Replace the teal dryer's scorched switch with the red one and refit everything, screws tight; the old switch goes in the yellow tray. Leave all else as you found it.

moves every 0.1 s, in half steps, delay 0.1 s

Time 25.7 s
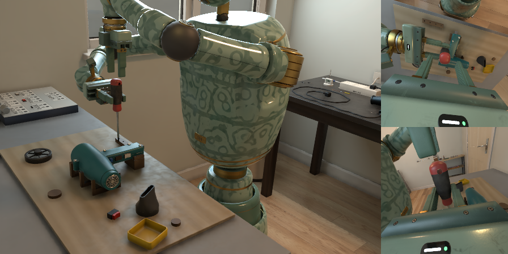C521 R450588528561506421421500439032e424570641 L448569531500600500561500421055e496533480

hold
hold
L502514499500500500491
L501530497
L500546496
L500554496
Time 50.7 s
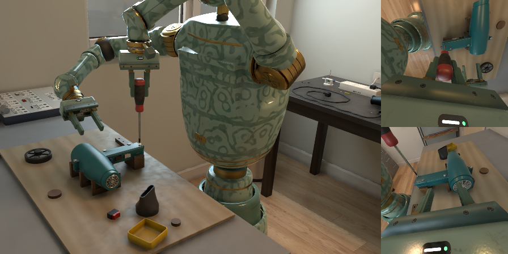C521 R429614528555543428421499439056e420569633 L467583523500600500401500487028e519495485

L502500499499610498500
L502500499499610498500
L502500499500610500500
L502500499500610500500
L502500499500610500500
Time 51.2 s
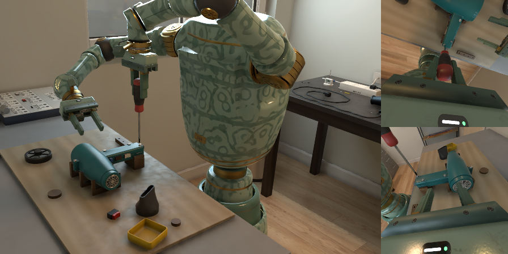C521 R429614528555543428421499439056e420569633 L467583523500600501439500579028e514508472

L501500502499610498500
L501500502499612498500
L500500500500612500500
L502498499500612500500
L502498499500612500500
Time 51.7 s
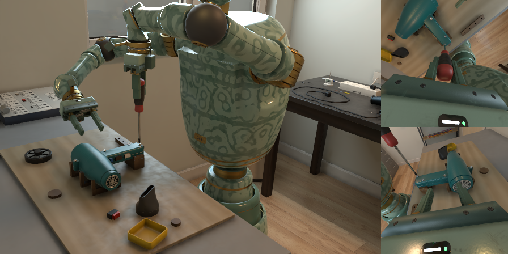C521 R429614528555543428421499439056e420569633 L467583523501600501538499592028e510522465

L501500502500610500500
L499500503500610500500
L499500503498610501500e483556498
L500500500498612501500
L500500500499612498500
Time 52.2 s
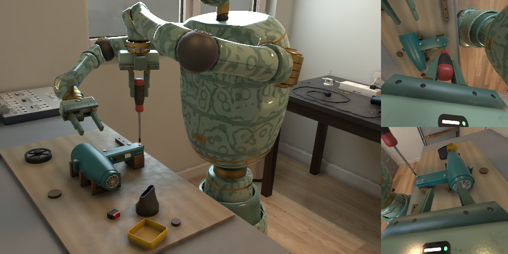C521 R428614528555543428421499439056e420569633 L466583523500600501599500513028e505536462

L501500502499610498500e485552506
L501500502500610500500
L501500502500612500500e493530504
L501500502500610500500e500502500
L501500502500610500500e502494499
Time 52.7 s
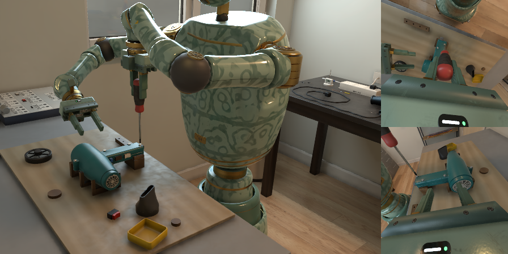C521 R429614528555543428421499439056e420569633 L466583523501600500561500420028e502548464

L501498502500612500500e500500500
L501500502500612500500e498504501
L501500502500612500500e498504501
L501498502500610500500e500502500
L503498501500610500500e502496499
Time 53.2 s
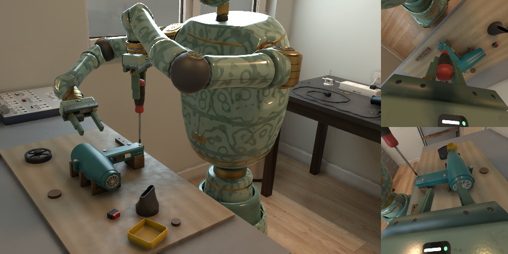C521 R429614528555543428421499439056e420570633 L466583523500600500462500408028e502548464

L503498501500612500500e502498499
L503500501500606500500e500500500
L503508501500574500500
L501512502500538500500
L501508502500514500500
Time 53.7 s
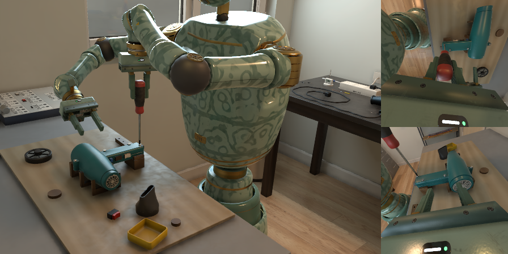C521 R429614528555543428421499439056e420569633 L467584524500600500405500469028e502549464

L500504500500504500500
hold
hold
L500506500500450500500
L500506500500400500500
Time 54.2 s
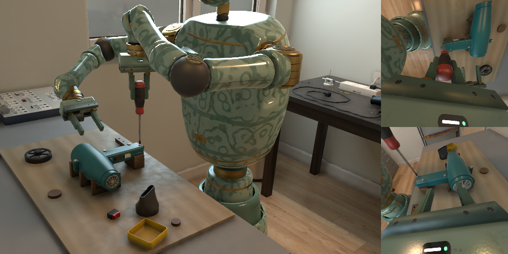C521 R429614528555543428421499439056e420569633 L466585524501600500405501469028e502551464

L500506500500380500500
L502506499500378500500
L502506499500378500500
L502508499499378498500
L502508499501378497500
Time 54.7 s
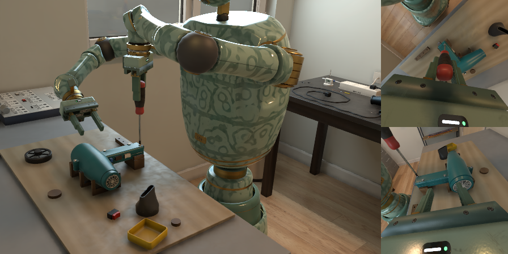C521 R429614528555543428421499439056e420569633 L466585523499600500484500401029e505537462

L502508499502376499500
L502508499502378499500
L502508499502378499500
L503508501502378499500
L503508501502378499500
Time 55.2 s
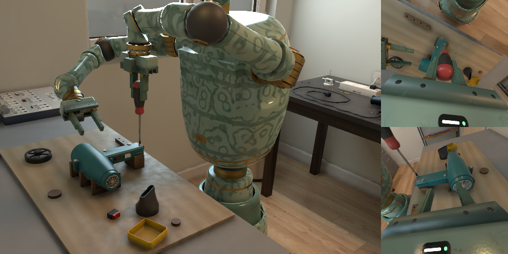C521 R429614528555543428421499439056e420569633 L466585523500600500582500443028e510521465

L501508502502378499500
L501508502502378499500
L501508502503378501500
L501508502503378501500e518450540
L501508502501378502500e512466530
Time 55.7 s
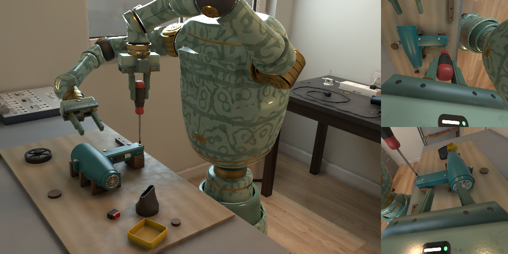C521 R429614528555543428421499439056e420569633 L467585522501600500587499548029e514507473

L501508502501378502500e504488511
L501508502501378502500e500500500
L499508503501378502500e498504497
L499508503501378502500e498504497
L498508501502378503500e500502496
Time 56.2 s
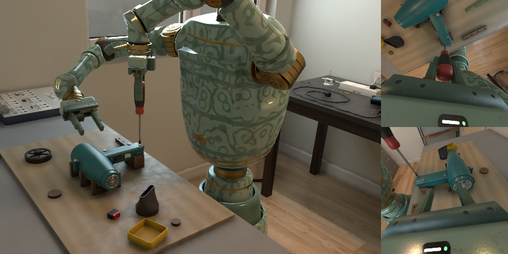C521 R429614528555543428421499439056e420570633 L467585523501600499494501600028e516502477

L500508500502378503500e500502496
L498508501502378503500e498504497
L498508501501378502500e501496506
L498508501501378502500e506478527
L498508501501378502500e514464545
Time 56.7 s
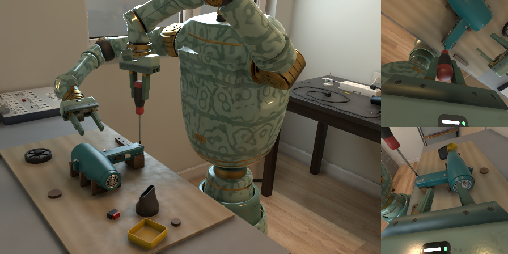C521 R429614528555543428421499439056e420570633 L467585523501600500408501539028e516502478

L498508501501384502500
L498508501501416502500e507480533
L500506500501450502500e499496507
L500498500501478502500
L500488500
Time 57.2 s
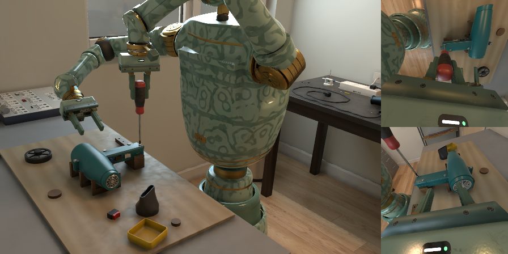C521 R429614528555543428421499439056e420569633 L467585523501600500406501466028e519495486

L500486500
hold
hold
hold
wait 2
L502496499500546500500
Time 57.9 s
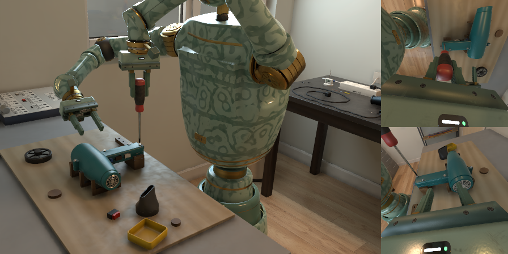C521 R429614528555543428421499439056e420569633 L467583523500600501407500464028e520494486

L502496499500592500500
L501496497499610498500
L502496499499610498500
L501494502500610500500
L500496500500610500500
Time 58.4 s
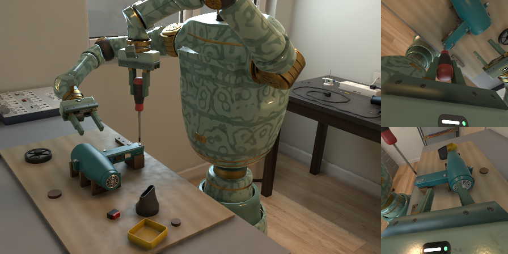C521 R429614528555543428421499439056e420569633 L467582523501600500412500548028e516503476

L497498499498612501500
L496498500500612500500
L496498500499610498500
L493498499499610498500
L493498499500610500500
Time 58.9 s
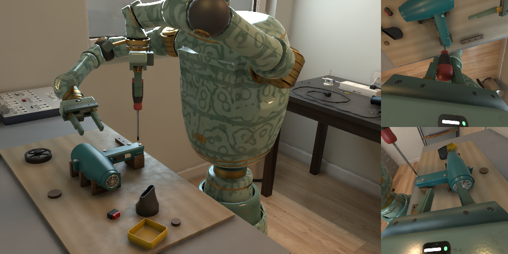C521 R429614528555543428421499439056e420569633 L465582523501600500497500600028e511517467

L491498500500612500500
L491498500500612500500
L491498500500610500500
L489500501498612501500e478558501
L489498501498610501500e478558506
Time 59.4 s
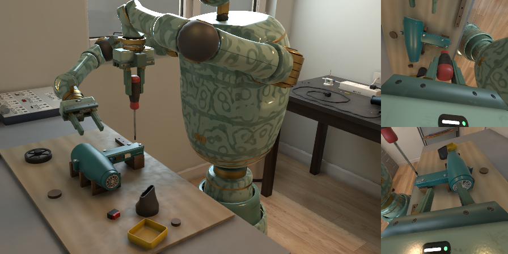C521 R429614528555543428421499439056e420569633 L463581523500600501585499553028e506531464

L489498501500612500500e480552509
L492498502500610500500e483550510
L492500502500612500500
L491498500500612500500e490526510
L494498501498612501500e493510508
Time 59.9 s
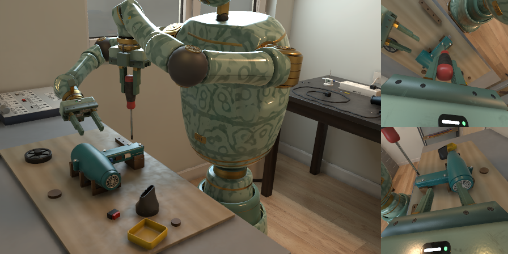C521 R429614528555543428421499439056e420569633 L460581523501600501588500452028e500545466

L494498501498610501500e497496504
L497500502500610500500e497494504
L497500502500610500500e499498503
L498500501500610500500e500504500
L501500502500610500500e498506501
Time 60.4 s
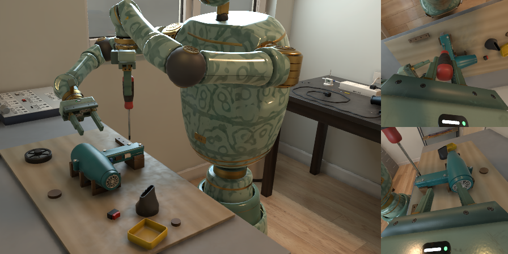C521 R428614528555543428421499439056e420569633 L458581523500600500503500400028e500546468

L503502501500612500500e498506501
L503502501500612500500e500504500
L503502501500610500500e500500500
L503502501499606498500e498504501
L503502501499576498500e500500500
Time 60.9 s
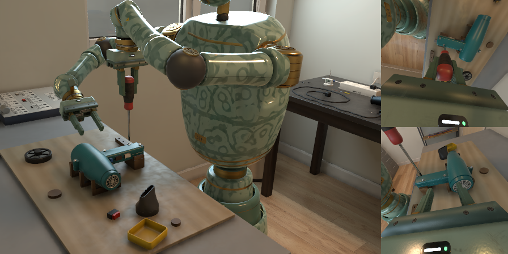C521 R429614528555543428421499439056e420569633 L458582524500600500416500446028e499547468

L501500502500540500500
L501498502500516500500
hold
L500498500500500500500
hold
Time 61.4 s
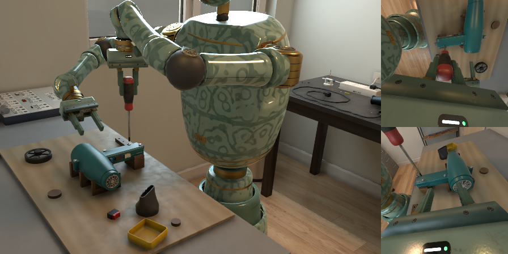C521 R429614528555543428421499439056e420569633 L458582524501600500404501472028e499548468

hold
hold
L500508504500502500500
L499516510
L499518510
L500516504
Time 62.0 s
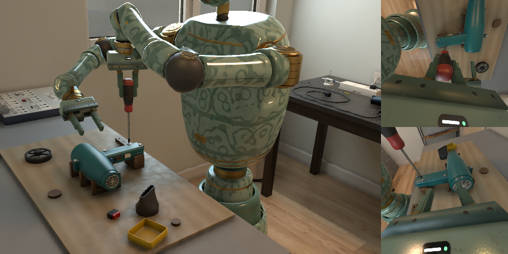C521 R429614528555543428421499439056e420569633 L458584525501600500404501473028e499549469

hold
hold
hold
L499506498500476500500
L500506500500456500500
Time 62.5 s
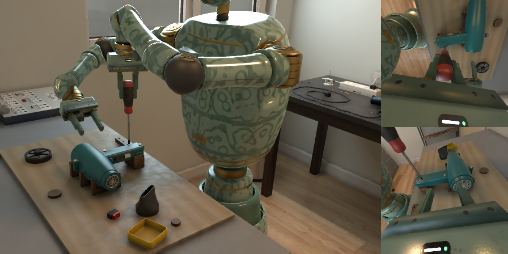C521 R429614528555543428421499439056e420569633 L458585525500600500404500471028e498551469

L500506500500466500500
hold
L502504499
hold
hold
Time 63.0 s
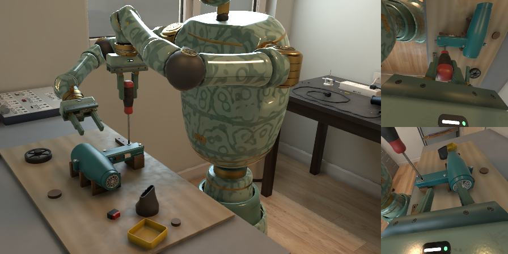C521 R429614528555543428421499439056e420569633 L458585525500600500412500453028e499548468

hold
L500506500500452500500
L500506500500404500500
L502506499500384500500
L502506499500384500500
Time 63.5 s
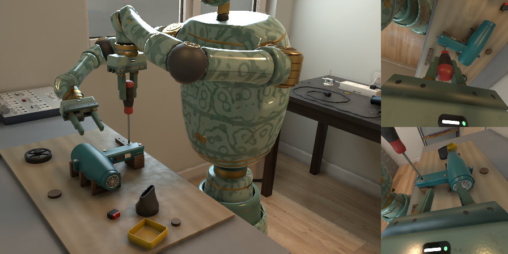C521 R429614528555543428421499439056e420569633 L458585525500600500441500419029e500544468

L502506499501384497500
L500506500501384497500
L502508499501382497500
L503508501502382499500
L503508501502382499500
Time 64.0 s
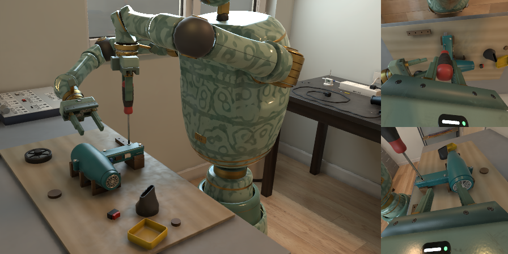C521 R429614528555543428421499439056e420569633 L457586525500600500544500410028e503529468

L501508502502384499500
L501508502502384499500
L502508503502384499500
L503508501503384501500
L503508501503384501500
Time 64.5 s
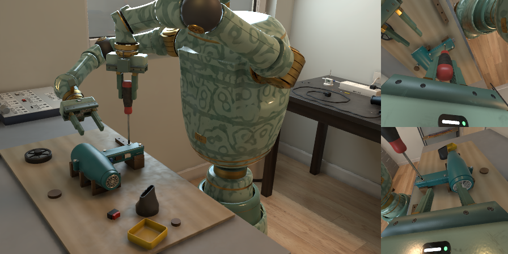C521 R429614528555543428421499439056e420569633 L458586524500600499600500496029e507516473

L501508502503384501500
L501508502503382501500e510468526
L501508502503382501500e506486510
L501508502501382502500e500500500
L499508503501382502500e497508495
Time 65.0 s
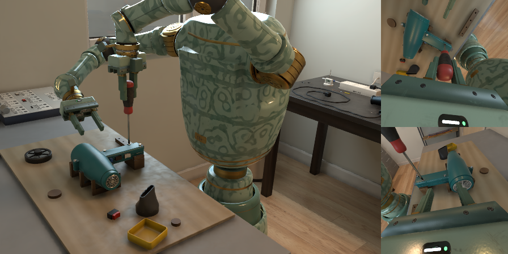C521 R429614528555543428421499439056e420569633 L458586524501600500551500586028e510506480

L499508503501384502500e498504497
L500508500502384503500e499502498
L500508500502382503500e500502496
L500508500502384503500e499506494
L498508501501384502500e499502498
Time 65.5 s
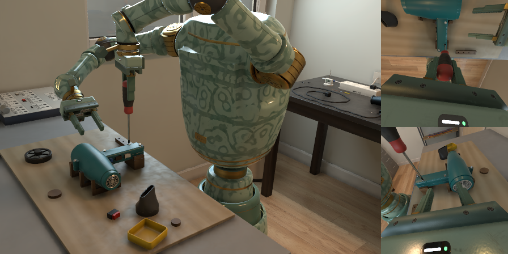C521 R429614528555543428421499439056e420569633 L458586525501600500448501585028e510506480

L498508501501382502500e502490512
L498508501501384502500e510472531
L500508500501384502500e513464543
L500508500501390502500e507476533
L500508500500420500500e504488519
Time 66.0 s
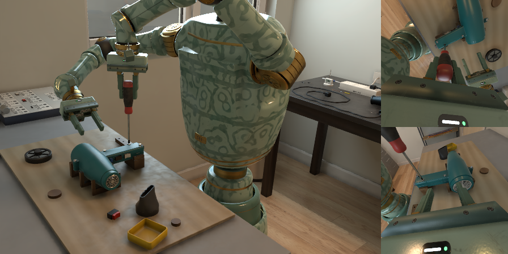C521 R429614528555543428421499439056e420570633 L458586525501600501400501494028e512501485

L500506500500454500500
L500498500500480500500
L502488499
L502486499
hold
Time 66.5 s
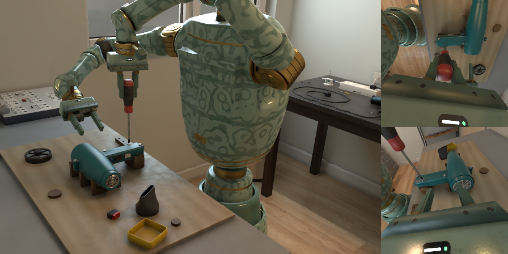C521 R428614528555543428421499439056e420570633 L458584524501600500406501465028e513499488

hold
hold
L501498502
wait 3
L500500500500546500500
L500500500500592500500
L501500497500608500500
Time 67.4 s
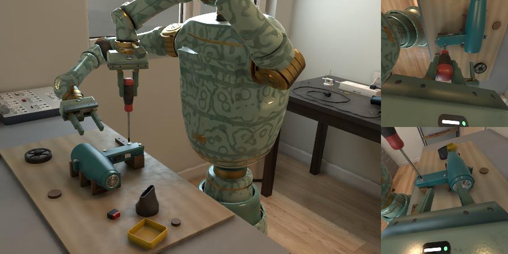C521 R429614528555543428421499439056e420569633 L458584525500600500403501478028e513500487

L502498499500612500500
L502498499497610499500
L502500499497610499500
L500500500500610500500
L500500500502612499500
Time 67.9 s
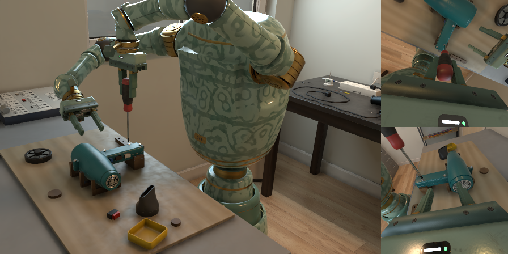C521 R429614528555543428421499439056e420569633 L458584525500600500431500572028e509512475

L502500499499612498500
L502500499499612498500
L501500502500610500500
L501500502500610500500
L500500500498612501500
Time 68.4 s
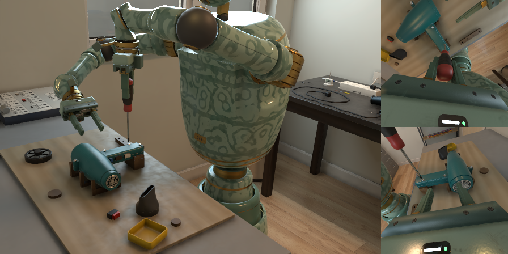C521 R429614528555543428421499439056e420569633 L458584525501600501528499596028e504526469

L500500500500610500500
L501500502499612498500
L501498502500612500500e485554502
L499498503500612500500
L501500502500612500500
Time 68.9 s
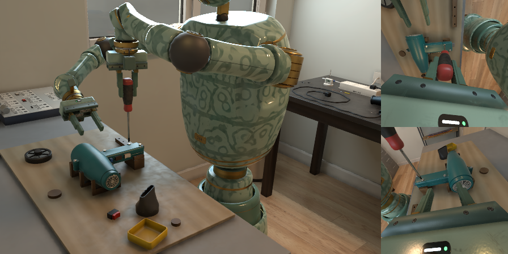C521 R429614528555543428421499439056e420569633 L458583525501600501597499523028e501539467

L501500502498610501500
L501500502498610501500
L501500502500612500500e496520505
L501500502499612498500e500506500
L501500502500612500500e500496500
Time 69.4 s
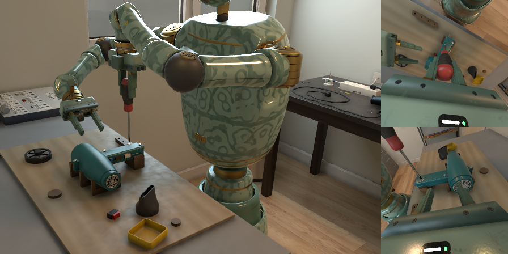C521 R429614528555543428421499439056e420569633 L457584525500600500569500427028e498549469

L501500502500612500500e500496500
L502498499500610500500e500498500
L503498501500612500500e500500500
L503498501500610500500e500502500
L503500501500612500500e500502500
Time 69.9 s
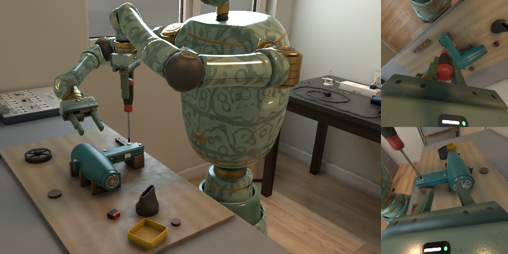C521 R429614528555543428421499439056e420569633 L457584525500600500471500404028e498549469

L503500501500612500500e500502500
L503500501499606498500e500506500
L500506500499574498500
L500512500500538500500
L501508502500514500500
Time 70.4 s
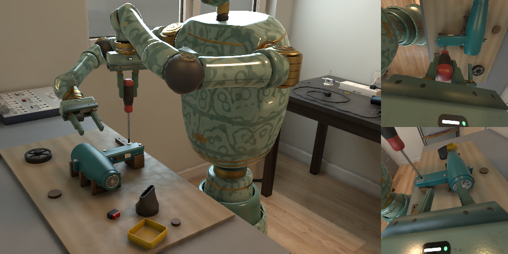C521 R429614528555543428421499439056e420569633 L458584525500600500406500466028e498551469

L502504499
L500504500500500500500
hold
L500504500500492500500
L500506500500450500500
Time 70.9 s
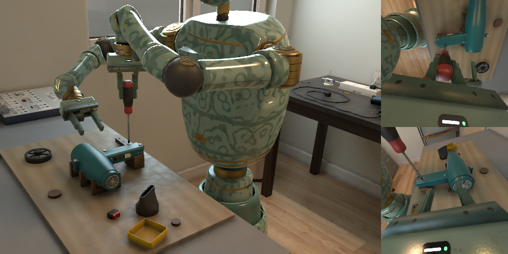C521 R429614528555543428421499439056e420569633 L458585525500600501404501473028e498553469

L500506500500404500500
L500506500500382500500
L500506500500378500500
L500508500499378498500
L502508499499378498500
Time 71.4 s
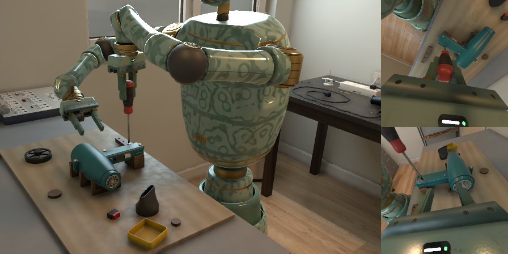C521 R429614528555543428421499439056e420569633 L457585525500600501453501412029e500542467

L503508501500378500500
L503508501502378499500
L503508501502376499500
L501508502502378499500
L501508502502380499500
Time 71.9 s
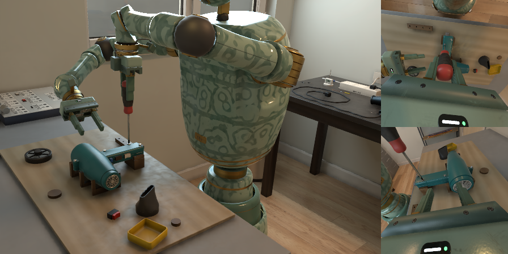C521 R429614528555543428421499439056e420569633 L457585524499600500559500419028e504527469

L501508502503378498500
L501508502503378501500
L502508503503378501500
L502508503503378501500
L502508503503378501500e517452534
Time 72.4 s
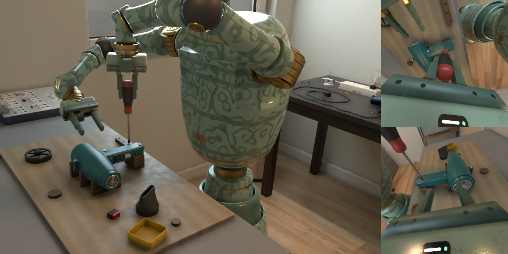C521 R429614528555543428421499439056e420569633 L458585524501600499599500517029e508513475

L501508502504378503500e510468526
L501508502501378502500e502492508
L499508503503378501500e498504497
L498508501503378501500e499506494
L501508502502378503500e499506494
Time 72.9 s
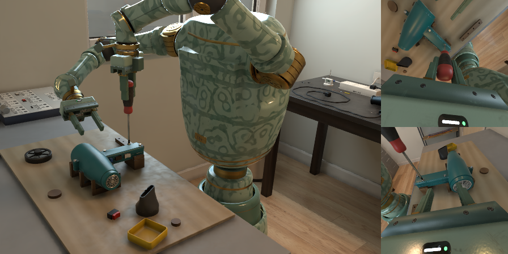C521 R429614528555543428421499439056e420569633 L458585524501600499527500596028e510506480

L501508502502380503500e501500497
L498508501501380502500e500500500
L498508501503378501500e497504499
L498508501501376502500e499502498
L500508500501376502500e506484515
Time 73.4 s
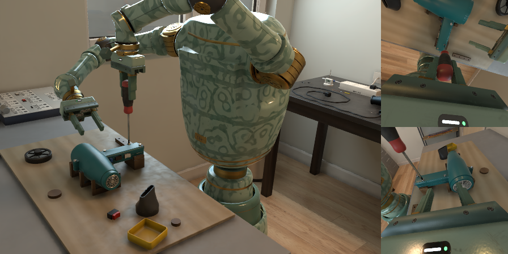C521 R429614528555543428421499439056e420569633 L458585525501600500426501567028e510506480

L500508500501380502500
L501508502501386502500
L499508503500416500500
L498506501500452500500
L500496500501478502500
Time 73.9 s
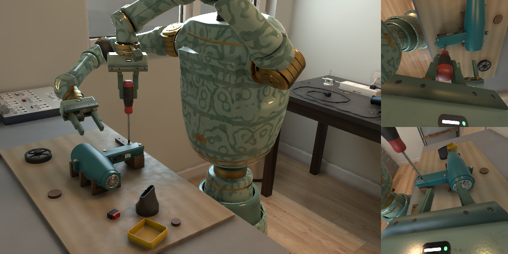C521 R429614528555543428421499439056e420569633 L458586525501600500404501473028e513499488

L502488499
L501486502
L501492502
hold
hold
